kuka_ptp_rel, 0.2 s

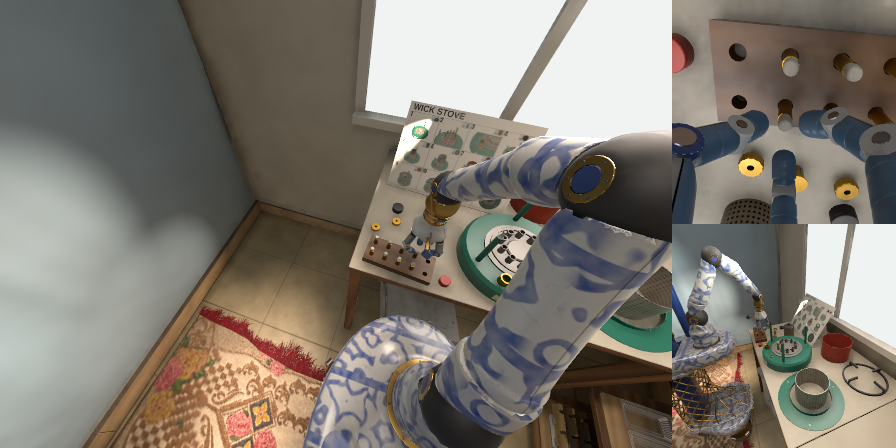R joints 12 24 25 122 -17 38 -35, 426 57 877, 0 -1 -100, 51 86 -1, 25, tips 0 -21 147, 18 10 146, -18 10 147. Torso joints 499. Base. Camera -5 173 1520, 55 18 -81, 32 -95 0

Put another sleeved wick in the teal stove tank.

PTP_REL {A1 -0.28, A2 0.53, A3 -0.29, A4 0.05, A5 -0.38, A6 -0.54, A7 0.33}
GRIP(24.3)
SET_thumb({thumb_x 0.0, thumb_y 3.2, thumb_z 0.4})
SET_index({index_x -2.4, index_y -0.5, index_z -0.5})
SET_middle({middle_x 2.0, middle_y -1.0, middle_z 0.0})
